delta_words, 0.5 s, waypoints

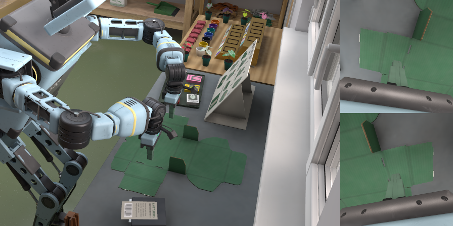R 8 1027 1242, 1 100 0, -27 0 -96, 0. L 88 1028 1524, 1 100 0, -27 0 -96, 0. Base. Camera 1108, 4 55 83, 100 -8 0

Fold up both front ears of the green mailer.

R left 103 down 30 near 19 tipaway 0 L left 78 down 28 away 68 tipaway 0 B500500500
